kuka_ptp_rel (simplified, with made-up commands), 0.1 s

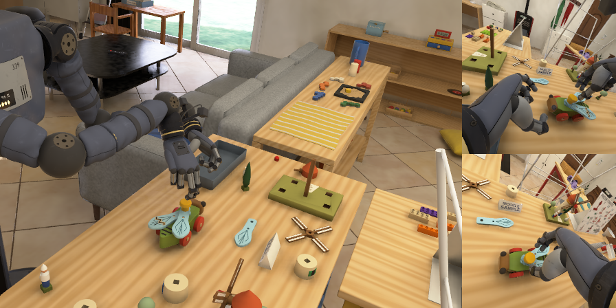R joints 72 -11 -80 69 34 -109 109, 554 105 133, 1 2 -100, 78 -62 -1, 40, tips 15 19 124, 24 75 126, 6 75 126, -10 40 66, -22 39 60. L joints 5 24 12 103 72 -65 17, 531 243 110, 10 -83 -54, -99 -9 -4, 37, tips 15 -11 113, 15 -82 113, 6 -44 74, -10 -40 66, -21 -39 59. Torso joints 701. Camera 912 -781 781, -24 84 -49, 94 33 11

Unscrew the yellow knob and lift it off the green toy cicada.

R: PTP_REL {A1 0.17, A2 0.08, A3 -0.67, A4 -0.15, A5 0.74, A6 0.43, A7 0.29}
R: GRIP(40.6)
L: PTP_REL {A1 3.23, A2 -0.56, A3 -3.17, A4 -4.80, A5 0.31, A6 -0.70, A7 -3.53}
L: GRIP(36.6)
